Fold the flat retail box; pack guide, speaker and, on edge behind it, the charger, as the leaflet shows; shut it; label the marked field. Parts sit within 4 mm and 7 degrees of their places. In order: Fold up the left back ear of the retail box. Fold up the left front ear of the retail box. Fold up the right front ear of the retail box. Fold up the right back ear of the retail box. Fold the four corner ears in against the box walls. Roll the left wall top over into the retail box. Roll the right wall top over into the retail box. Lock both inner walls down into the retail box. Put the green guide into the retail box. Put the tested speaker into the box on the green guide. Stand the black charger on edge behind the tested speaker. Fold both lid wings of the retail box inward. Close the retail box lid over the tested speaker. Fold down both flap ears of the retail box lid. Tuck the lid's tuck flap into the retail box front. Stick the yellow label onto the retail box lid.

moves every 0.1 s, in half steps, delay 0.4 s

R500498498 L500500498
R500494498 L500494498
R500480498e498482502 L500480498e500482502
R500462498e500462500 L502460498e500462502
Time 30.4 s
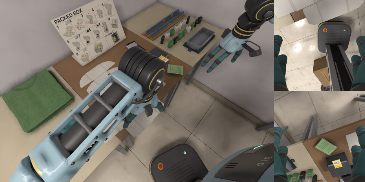C560 R586602342500600500409500459112t519434631i519566631m481566631r481434631e659560322 L501600284500600500591500541112t519566631i519434631m481434631r481566631e457559223

R502448498e500448500 L502448498e500448502
R503448497e500448500 L503448497e500446502
R503456497e500456502 L501458496e500456500
R500474498e498474502 L500474498
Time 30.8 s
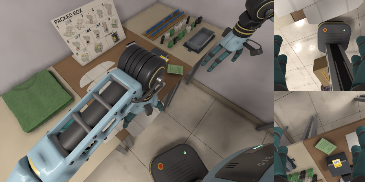C560 R586600342500600500409500459112t519434631i519566631m481566631r481434631e659559322 L501598284500600500591500541112t519566631i519434631m481434631r481566631e457558223

hold
hold
hold
hold
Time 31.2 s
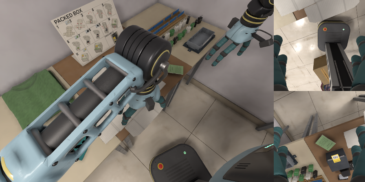C560 R586591341500600500409500459112t519434631i519566631m481566631r481434631e659550322 L501590284500600500591500541112t519566631i519434631m481434631r481566631e457549223

R497504495499500504500t500504500i500496500m500496500r500504500 L501504506499486496500t500495500i500505500m500505500r500495500
R491510494496500507500t500512500i500488500m500488500r500512500 L499510514498470491500t500488500i500512500m500512500r500488500
R487514493495500511500t500512500 L498516520494460488500t500488500i500512500m500512500r500488500
R485516493495500513500t500511500i500489500m500489500r500511500 L497518522495456487500t500489500i500511500m500511500r500489500
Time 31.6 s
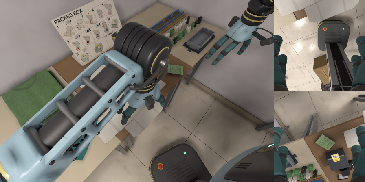C560 R586591342500600500409500459112t519434631i519566631m481566631r481434631e659549322 L501589284500600500591500541112t519566631i519434631m481434631r481566631e457548223

R487516493495500513500t500511500i500490500m500490500r500510500 L499516522495456487500t500489500i500511500m500511500r500489500
R487514493495500511500t500511500i500489500m500489500r500511500 L500516520497456487500t500489500i500511500m500511500r500489500
R487514493495500511500t500511500i500489500m500489500r500511500 L500514520496458489500t500489500i500511500m500511500r500489500
R487514493495500511500t500511500i500490500m500490500r500510500 L498516520497458487500t500489500i500511500m500511500r500489500
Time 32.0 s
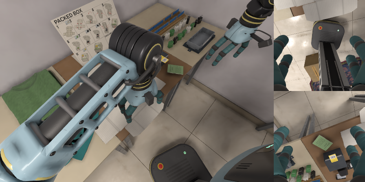C560 R584593341495600498409494459090t519447631i519554632m481554632r481446632e660550322 L501592288507600498581496559090t519553631i519446631m481446631r481554631e457549225

R485514493495500513500t500511500i500490500m500490500r500510500 L498516520497456487500t500489500i500511500m500511500r500489500e501502504
R485514493495500513500t500512500i500489500m500489500r500511500 L498516520497456487500t500488500i500511500m500511500r500489500
R488516491495500513500t500512499i500489499m500489499r500511499 L500514520497456487500t500488500i500512500m500512500r500488500
R488516491495500511500t500513499i500488499m500488499r500512499 L500516520495458487500t500487500i500512500m500512500r500488500
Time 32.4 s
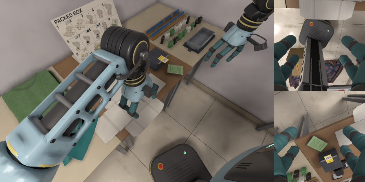C560 R582596340489599495410487459068t519459631i519543632m481543632r481457632e661552322 L501594291514599498564493576067t519541631i519457631m481457631r481543631e457550226

R487514493493500511500t500511500i500488500m500488500r500512500 L499516522495458487500t500489500i500513500m500513500r500487500
R487514493493500511500t500505500i500488500m500488500r500512500 L498516520494456488500t500494500i500508500m500508500r500492500
R487514493495500513500t500501500i500499500m500499500r500501500 L498516520496456489500t500497499i500506499m500506499r500494499
R487516493495500513500t500508498i500490497m500490497r500510497 L498516520497456487500t500497499i500505499m500505499r500496499
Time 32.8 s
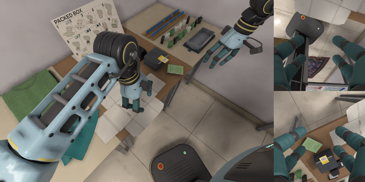C560 R579599339480598492411478460037t519476631i519529631m481529631r481471631e662555322 L501598296524597500538491592036t519524631i519472632m481472632r481528632e456551226

R487516493495500513500t500502500i500496500m500496500r500504500 L500516520497458487500t500493498i500510497m500510497r500490497
R485516493495500511500t500507498i500486496m500486496r500514496 L500516520497458487500t500498500i500504499m500504499r500496499
R485516493495500511500t500497501i500500501m500500501r500500501 L500516520497456487500t500502501i500500501m500500501r500500501
R487514493495500511500 L500516520497456487500
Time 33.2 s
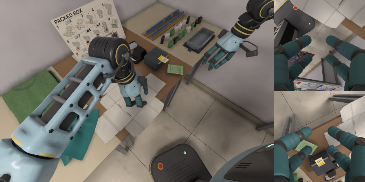C560 R576602338473596488413471461022t519483631i519521631m481521631r481479631e664557322 L500601300531595504511492599020t519517631i519481631m481481631r481519631e456553226

R487514493495500513500 L500516520495456487500r500502501
R488516491495500513500 L498516520495458487500t500501500i500499500m500499500e500500500
R488516491495500513500 L498516520493458486500e500498500
R487516493495500511500 L498516520491460486500e501502506
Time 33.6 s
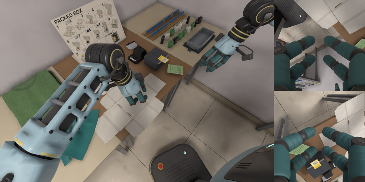C560 R573605337467593485415464462014t519484631i519515630m481515630r481486630e664559321 L500604304536593511484495599016t519516631i519484631m481484631r481516631e456555226

R487514493495500511500 L500516520485462484500
R487516493495500511500 L500516520482464482500
R487516493493500513500 L499516522480466481500
R487516493495500513500 L499516522480466479500
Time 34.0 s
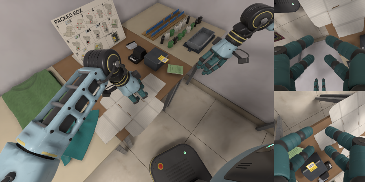C560 R570608336460590482418456463018t519483631i519517631m481517631r481483631e665561321 L500607308541590516459502591017t519517631i519483631m481483631r481517631e456555226

R487514493495500511500 L499516522480466479500
R485514493495502511500 L500516520480464479500
R485516493495502511500 L498516520480464481500
R485516493495500513500 L498518520480466481500
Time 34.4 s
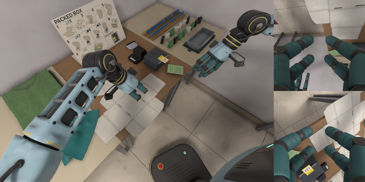C560 R568610335453586479422449464018t519483631i519517631m481517631r481483631e666563321 L500610313548587515442519579018t519517631i519483631m481483631r481517631e456557230

R487516493495500513500 L499516522480466479500
R487516493495500513500 L499516522480466479500
R487516493495500511500 L500516520480464479500
R487514493493500511500 L498516520478464481500
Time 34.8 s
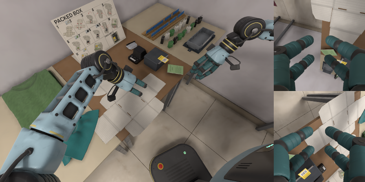C560 R565613334448583477425444466018t519483631i519517631m481517631r481483631e666565321 L500612316554583515431534564018t519517631i519483631m481483631r481517631e457558232

R487514493493500511500 L498516520480466479500
R487516493495500511500 L500516520480466479500
R488516491495500511500 L500518520480466479500
R485516493495500513500 L500518520478464481500
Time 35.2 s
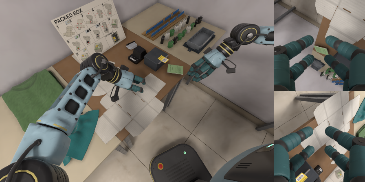C560 R562616333442577474430436468018t519483631i519517631m481517631r481483631e666568321 L499616321562577517424552539018t519517631i519483631m481483631r481517631e457561236

R485516493495500513500 L500516520480464481500
R487516493495500513500 L500516520480466481500
R487516493495500511500 L500516520480466479500
R487514493495500511500 L500516520480466479500
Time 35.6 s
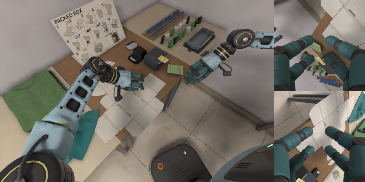C560 R559619332437572471434430471018t519483631i519517631m481517631r481483631e666570321 L499619325567571521426566516018t519517631i519483631m481483631r481517631e458564238

R485516493495500511500 L500516520480464479500
R487514493495502511500 L500516518480466481500
R491510494 L499510512487476487500
hold
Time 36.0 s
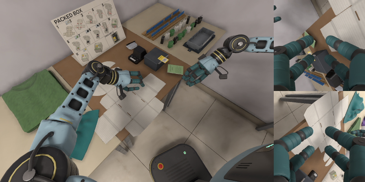C560 R557622331432566469440425473018t519483631i519517631m481517631r481483631e665573321 L499622329571565527434575491018t519517631i519483631m481483631r481517631e459567240

R500500498500500502500
hold
hold
hold
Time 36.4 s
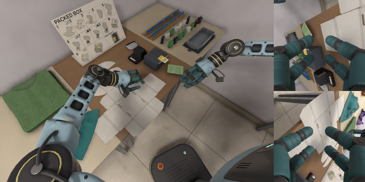C560 R555624330428562468443422475018t519483631i519517631m481517631r481483631e665575321 L499624332572562532444579475018t519517631i519483631m481483631r481517631e459568241

hold
hold
R501498494 L503498497
L503498495
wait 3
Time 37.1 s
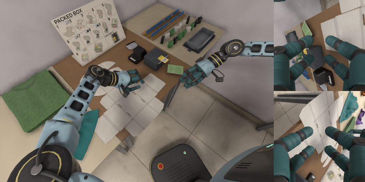C560 R555624330428561468444421475018t519483631i519517631m481517631r481483631e665576321 L499624332572562532444579475018t519517631i519483631m481483631r481517631e459568241

B500500501
B504500509
B512500524
R498500500 B520500541
B527500555
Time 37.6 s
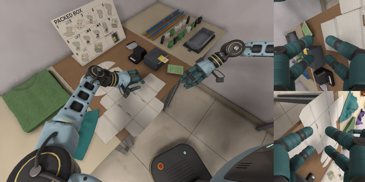C560 R555624330428562468444421475018t519483631i519517631m481517631r481483631e665575321 L499624332572562532444579475018t519517631i519483631m481483631r481517631e459568240

B531501564
B533501567
B532501566
B529501561
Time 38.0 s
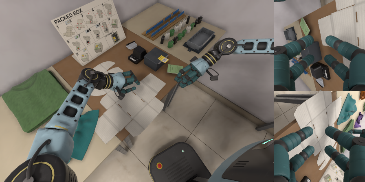C560 R543624332431561462446421470018t519483631i519517631m481517631r481483631e650576336 L488624329569562538446579470018t519517631i519483631m481483631r481517631e454568234

B524501550
B517500535
B508500517
hold
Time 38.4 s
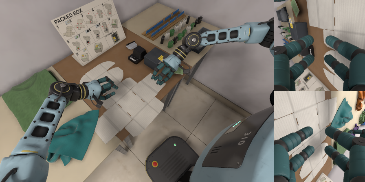C560 R516624334440562449453421460018t519483631i519517631m481517631r481483631e621575359 L462624321560562551453579460018t519517631i519483631m481483631r481517631e448568220

hold
hold
hold
hold
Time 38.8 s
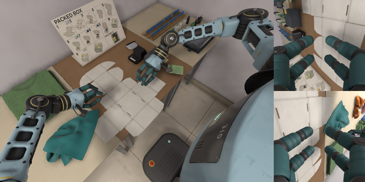C560 R503624333445562444456421456018t519483631i519517631m481517631r481483631e610575365 L450624315556561556457579456018t519517631i519483631m481483631r481517631e447568215

hold
hold
Lt500504500i500503500m500503500r500504500
Lt500513500i500514495m500514495r500509500
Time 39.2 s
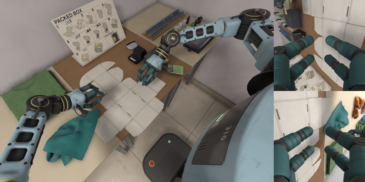C560 R504624333444561444457421456018t519483631i519517631m481517631r481483631e610575365 L451624315555562556457579456018t519517631i519483631m481483631r481517631e447568215

Lt500512500r500509500
Li500513494m500513494r500509500
Li500513493m500513493r500506500
Li500512493m500512493r500504500
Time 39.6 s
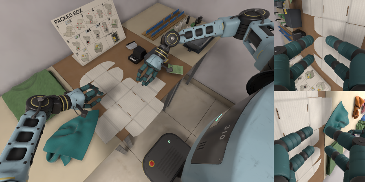C560 R504624333444562444457421456018t519483631i519517631m481517631r481483631e610575365 L451624315555562556457579456018t519519631i519485631m481485631r481519631e447568215

Li500512492m500512492
Li500511492m500511492
Li500511491m500511491
Li500508492m500508492
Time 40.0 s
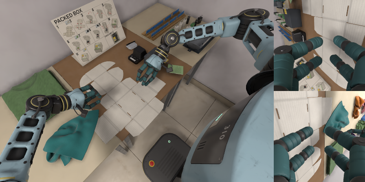C560 R504624333444562444456421457018t519483631i519517631m481517631r481483631e610575365 L451624315555562556457579456014t519530631i519499625m481499625r481528631e447568215

Li500506493m500506493
Li500503494m500503494
Li500502495m500502495
Li500499497m500499497
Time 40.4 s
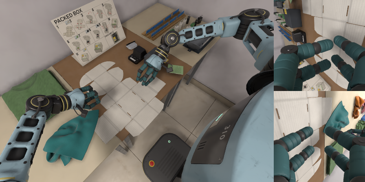C560 R504624333444562444456421457018t519483631i519517631m481517631r481483631e610575365 L451624315555562556457579456001t519530631i519513616m481513616r481529631e447568215

Li500502495m500502495
Li500502495m500502495
Li500502494m500502494
Li500502495m500502495
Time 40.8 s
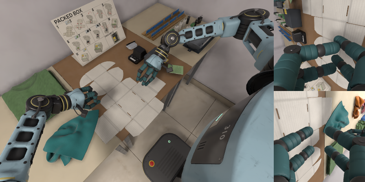C560 R504624333444562444457421457018t519483631i519517631m481517631r481483631e610575365 L451624315555562556457579456000t519530631i519519607m481519607r481529631e447568215

Li500501495m500501495
Li500501495m500501495
Li500501495m500501495
Li500500495m500500495
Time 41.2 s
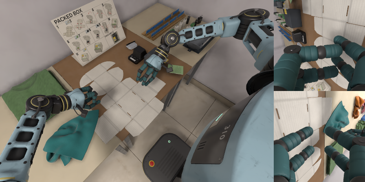C560 R504624333444562444457421457018t519483631i519517631m481517631r481483631e610575365 L451624315555562556457579456000t519530631i519521601m481521601r481529631e447568215

Li500500495m500500495
Li500500495m500500495
Li500500495m500500495
Li500500495m500500495
Li500500495m500500495
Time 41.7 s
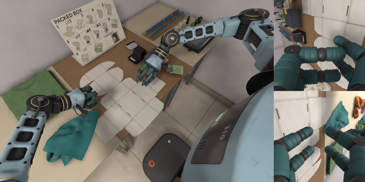C560 R504624333444562444457421456018t519483631i519517631m481517631r481483631e610575365 L451624315555562556457579456000t519530631i519522594m481522594r481529631e447568215

Rt500490500i500493501m500493501r500491500 Li500500495m500500495
Rt500487500i500486495m500486495
Ri500486495m500486495r500491500
Rt500495500i500487494m500487494r500493500
Ri500487493m500487493r500495500
Ri500488493m500488493
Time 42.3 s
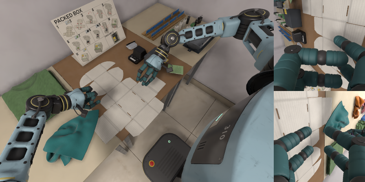C560 R504624333444562444457421457020t519478631i519514631m481514631r481479631e610575365 L451624315555562556457579456000t519530631i519521586m481521586r481529631e447568215

Ri500488492m500488492
Ri500489491m500489491
Ri500491492m500491492
Ri500493493m500493493
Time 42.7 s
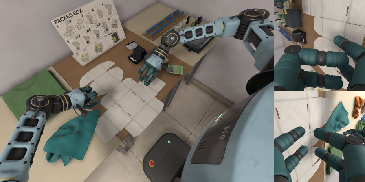C560 R504624333444562444457421457009t519470631i519496623m481496623r481471631e610575365 L451624315555562556457579456000t519530631i519521585m481521585r481529631e447568215

Ri500495494m500495494
Ri500497495m500497495
Ri500498495m500498495
Ri500498495m500498495
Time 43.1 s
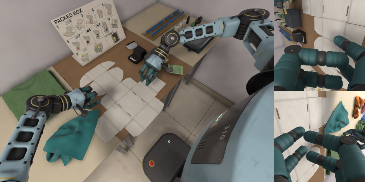C560 R504624333444562444457421457000t519470631i519485615m481485615r481471631e610575365 L451624315555562556457579456000t519530631i519521585m481521585r481529631e447568215

Ri500501497m500501497
Ri500499495m500499495
Ri500498495m500498495
Ri500498494m500498494
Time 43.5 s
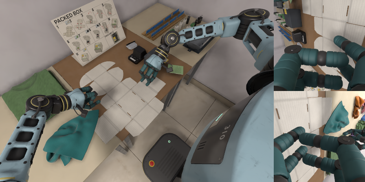C560 R504624333444562444457421457000t519470631i519481607m481481607r481471631e610575365 L451624315555562556457579456000t519530631i519521585m481521585r481529631e447568215

Ri500498494m500498494
Ri500499495m500499495
Ri500499495m500499495
Ri500500495m500500495
Ri500500495m500500495
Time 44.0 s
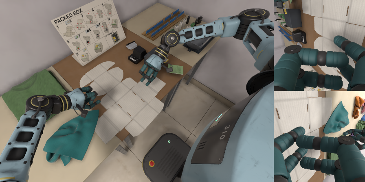C560 R504624333444562444457421457000t519470631i519479600m481479600r481471631e610575365 L451624315555562556457579456000t519530631i519521585m481521585r481529631e447568215

Ri500500495m500500495
Ri500500495m500500495
Ri500500495m500500495
Ri500500495m500500495
Ri500500495m500500495
R497504497i500500496m500500496 L500504498
R476526490 L496532499502500498500
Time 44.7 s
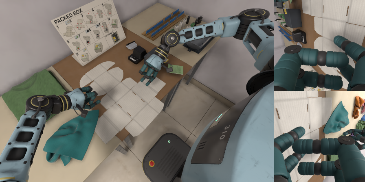C560 R504624333444562444457421456000t519470631i519479589m481479589r481471631e610575365 L451624315555562556457579456000t519530631i519521585m481521585r481529631e447568215

R451552483500498500500 L492564500
R437572480 L489588502502498498500
R436578484 L489592504500498500500
R449582497502500500500 L495588505494498507500
R465584509 L503582505489498512500
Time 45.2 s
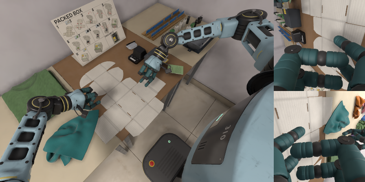C560 R500628332445561444457421456000t519470631i519479585m481479585r481471631e605578365 L451629315556561556457579457000t519530631i519521585m481521585r481529631e447571217

R476584517 L509578506484498517500
R482580518 L511572507483500519500
R487564513 L509554506487500513500
R494546507 L505534503
